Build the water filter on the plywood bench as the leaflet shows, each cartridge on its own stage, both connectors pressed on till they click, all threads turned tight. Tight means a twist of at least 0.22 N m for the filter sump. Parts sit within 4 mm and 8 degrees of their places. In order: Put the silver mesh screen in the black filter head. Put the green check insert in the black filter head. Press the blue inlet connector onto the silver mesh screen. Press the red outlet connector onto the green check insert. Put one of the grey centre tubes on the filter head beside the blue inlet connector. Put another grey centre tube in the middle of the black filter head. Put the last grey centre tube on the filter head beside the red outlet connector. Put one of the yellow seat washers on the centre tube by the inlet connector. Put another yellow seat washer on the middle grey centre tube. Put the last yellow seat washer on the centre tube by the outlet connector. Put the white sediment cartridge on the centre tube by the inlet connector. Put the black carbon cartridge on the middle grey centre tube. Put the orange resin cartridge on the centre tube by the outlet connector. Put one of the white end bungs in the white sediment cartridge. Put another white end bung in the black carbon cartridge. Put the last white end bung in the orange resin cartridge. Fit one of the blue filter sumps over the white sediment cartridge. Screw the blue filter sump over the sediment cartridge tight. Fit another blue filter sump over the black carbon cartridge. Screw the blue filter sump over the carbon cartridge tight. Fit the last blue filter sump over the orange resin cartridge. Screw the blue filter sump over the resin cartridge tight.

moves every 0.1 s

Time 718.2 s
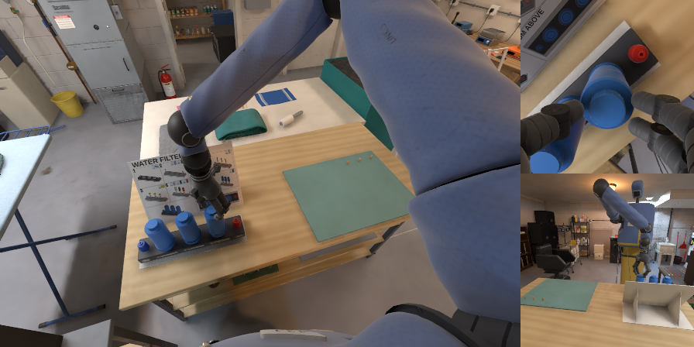C548 R458669360500600499591500458048t500464676i515534678m485534678e538511378 E491548

R499499499500452500500
R499499499500452500500e488485493
R499498498500453500500
R499498498500451500500
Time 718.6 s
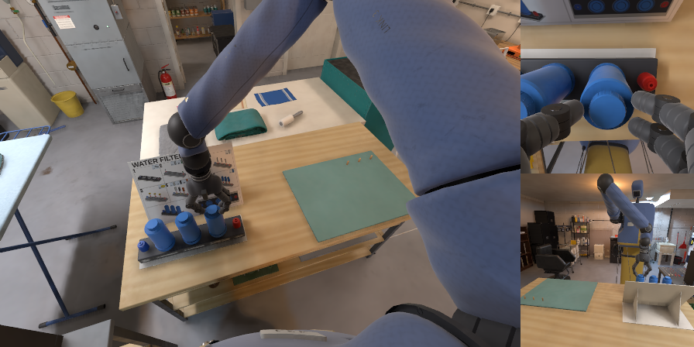C548 R458669360500600500598500522048t500464676i515534678m485534678e532504374 E491548

R499499498500452500500e485486491
R499499499500452500500
R500499499500453500500
R500498499500452500500
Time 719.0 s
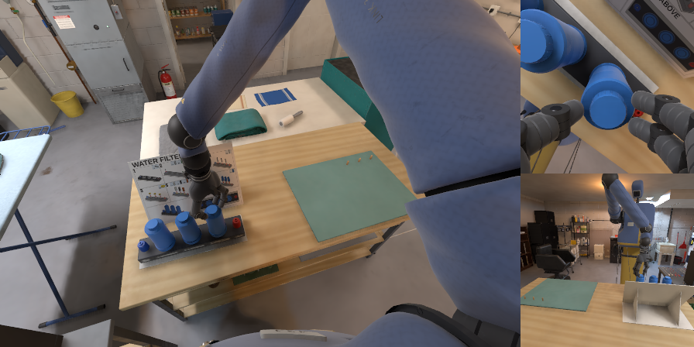C548 R458669360500600500549500587048t500464676i515534678m485534678e526497370 E491548

R500499499500457500500
R499499499501465500500e501503502
R499499499500476500500
R500499499500489500500
